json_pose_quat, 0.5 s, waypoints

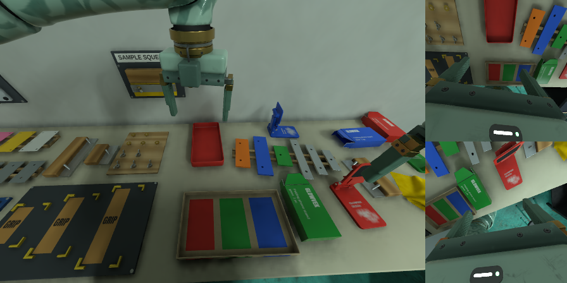R 339 -336 1020, 0 0 -100, -15 -99 0, 110. L 487 34 1056, 0 0 -100, -15 -99 0, 110. Base. Camera 211 0 1237, 71 1 -71, 1 -100 0
{"right": {"position": [0.339, -0.336, 1.020], "rotation": [0.000, -0.997, 0.076, 0.001], "gripper": 0.110}, "left": {"position": [0.487, 0.034, 1.056], "rotation": [0.000, 0.997, -0.076, -0.001], "gripper": 0.110}, "base": [0.000, 0.000, 0.000]}

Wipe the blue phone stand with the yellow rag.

{"right": {"position": [0.338, -0.336, 1.021], "rotation": [0.000, -0.997, 0.076, 0.000]}, "left": {"position": [0.486, 0.034, 1.056], "rotation": [0.000, 0.997, -0.076, 0.000]}, "base": [0.020, 0.000, 0.039]}
